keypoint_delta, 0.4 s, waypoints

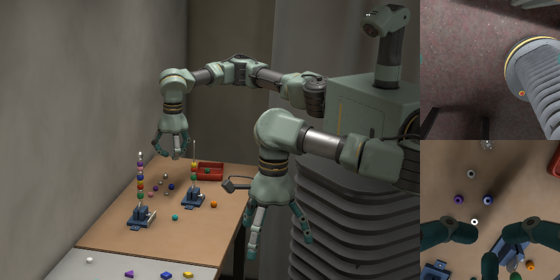R -99 732 1885, 1 100 0, 97 -1 -24, 27, tips 0 -22 133, 19 11 132, -18 10 132. L 139 642 1202, 0 100 0, -51 0 86, 142, tips 0 82 147, 71 -41 147, -71 -41 147. Base. Camera 844, 1 34 94, 100 -2 0

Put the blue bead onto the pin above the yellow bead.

R496610505494500500502501498t500500500i500500500m500500500 L500500500500500500500500500 B500500500
